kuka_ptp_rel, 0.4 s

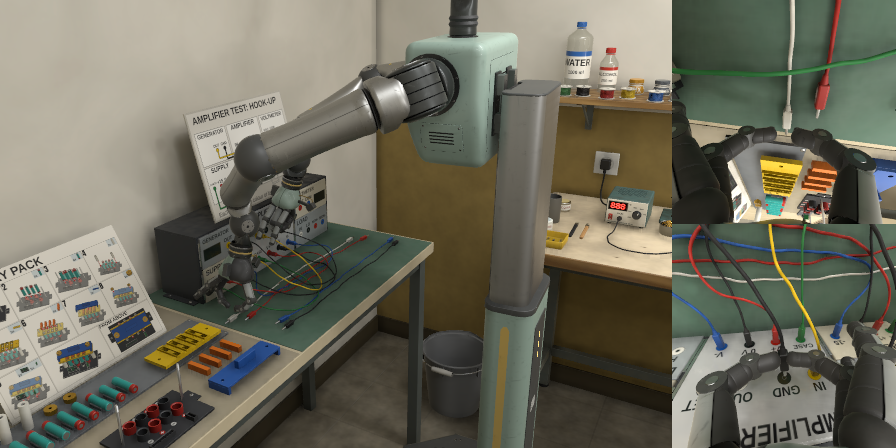R joints 81 13 -110 77 -53 -13 63, 600 -8 123, 24 13 -96, -3 99 13, 5, tips 0 -13 129, 23 77 145, 0 10 130, -23 77 146. L joints 67 35 -104 75 -64 -25 129, 546 310 30, 9 24 -97, -100 5 -8, 14, tips 0 17 129, 23 -103 129, 0 -15 130, -23 -102 129. Torso joints 931. Base. Camera -407 1434 815, 46 -81 -36, -88 -48 -3

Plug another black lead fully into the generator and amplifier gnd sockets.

R: PTP_REL {A1 -0.10, A2 -0.41, A3 0.07, A4 -1.04, A5 -0.02, A6 0.36, A7 -0.24}
R: GRIP(0.0)
L: GRIP(14.3)
